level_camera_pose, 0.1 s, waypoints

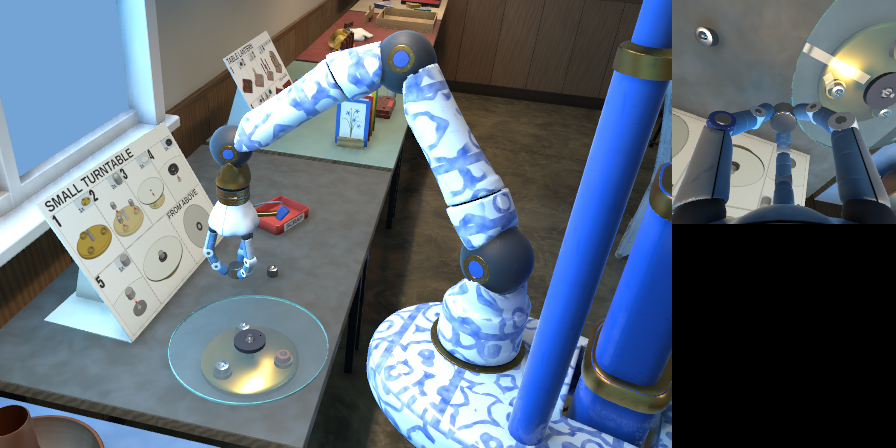R -154 663 946, 0 100 0, -32 0 -95, 26, tips 0 -22 147, 18 10 146, -19 10 147. Base. Camera 770, 3 51 86, 100 -6 0
R461666487500600500468500405026t500500500i500500500m500500500 B500500500

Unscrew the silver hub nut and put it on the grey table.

R459666495500600501424500435012t500512495i486493493m514492493
